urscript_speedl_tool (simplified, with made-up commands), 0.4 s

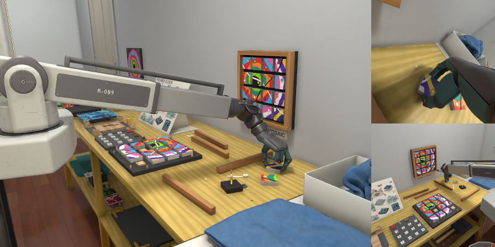R 313 468 1081, 0 100 0, 83 0 -56, 51, tips 15 11 122, 24 77 123, 6 76 123, -8 32 78, -18 32 70. Base. Camera 1289, -1 26 96, 100 4 0

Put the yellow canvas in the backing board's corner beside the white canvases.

speedl(in_tool([0.000, 0.000, 0.000, 0.00, 0.00, 0.00]), a=5)
rq_move(168)
set_thumb([0.003, 0.069, -0.012])
set_index([-0.002, -0.030, -0.002])
set_middle([-0.002, -0.019, -0.007])
set_ring([0.000, -0.002, -0.007])
set_little([0.003, -0.003, -0.010])
set_base([0.000, 0.000, 0.000])
